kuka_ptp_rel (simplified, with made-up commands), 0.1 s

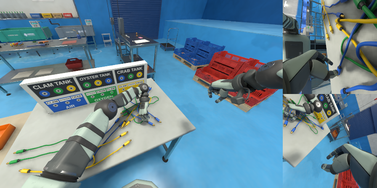R joints 161 52 51 110 67 -18 -63, 475 -278 1075, 8 -18 -98, 91 42 0, 10, tips 13 23 105, 13 55 105, 5 37 63, -8 34 56. L joints 95 -2 38 36 -38 -110 -147, 488 11 841, -20 -48 -86, 94 -34 -4, 10, tips 13 -23 104, 12 -56 105, 5 -36 62, -9 -34 55. Torso joints 628. Base. Head 7 41. Camera 138 8 1368, 74 9 -66, 12 -99 0

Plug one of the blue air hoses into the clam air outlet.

R: GRIP(10.8)
L: PTP_REL {A1 -0.99, A2 -0.37, A3 -0.43, A4 -1.20, A5 0.21, A6 -0.05, A7 -0.71}
L: GRIP(10.1)
